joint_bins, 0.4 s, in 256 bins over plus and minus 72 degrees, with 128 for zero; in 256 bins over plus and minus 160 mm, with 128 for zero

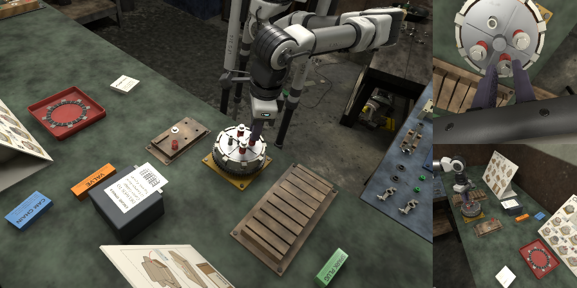R joints -69 111 80 106 67 94 29, 689 93 120, 0 0 -100, -93 -35 0, 21. Torso joints 543. Base. Camera 1192 152 610, -64 -20 -74, -36 93 7

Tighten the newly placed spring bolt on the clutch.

128 128 128 128 128 128 39 48 129 128 128 128
